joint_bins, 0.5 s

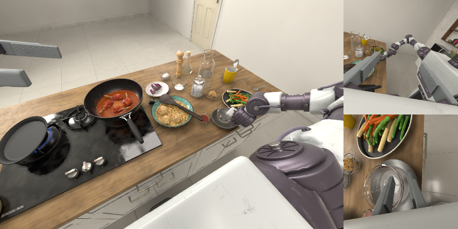R joints 31 90 -68 118 -44 -52 3, 356 -572 890, 36 -49 -80, -93 -28 -24, 30. L joints 82 48 -39 108 -53 53 -84, 408 65 1381, -28 -94 -19, -96 26 14, 104. Torso joints 787. Camera 122 -37 1494, 56 -30 -77, -47 -88 0

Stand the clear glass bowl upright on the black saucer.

135 136 136 142 102 131 147 74 128 128 128 128 128 128 128 255 128
